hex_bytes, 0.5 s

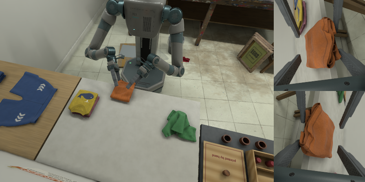R -149 857 577, 26 44 -86, -13 -86 -49, 110. L -67 856 555, -65 44 -62, 13 86 49, 110. Base. Camera 875, -2 85 52, 100 2 0

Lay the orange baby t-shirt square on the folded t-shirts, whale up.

83D86F77880080080048984578677F7F48007FD48E800800800
